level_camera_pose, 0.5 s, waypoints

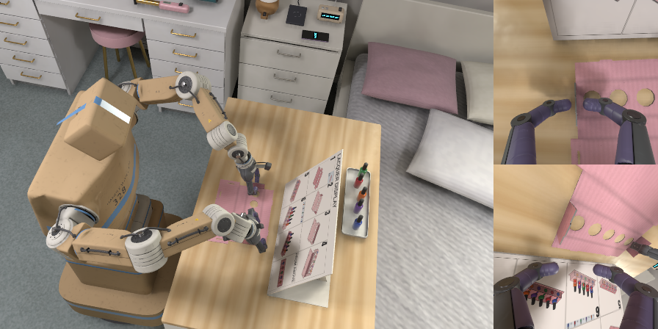R 119 1344 667, 37 85 38, -28 -30 91, 48, tips 0 -32 130, 0 32 130. L 112 1391 870, 34 94 -4, -16 2 -99, 15, tips 0 18 130, 0 -14 131. Base. Camera 1404, 4 82 57, 100 -5 0
R530836417537585538472470591048t500500500i500500500 L528848467534594496484502401015t500500500i500500500 B500500500

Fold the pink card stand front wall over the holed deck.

R536835419533576556456459580047 L528848467534594496484502401000t500492500i500509500
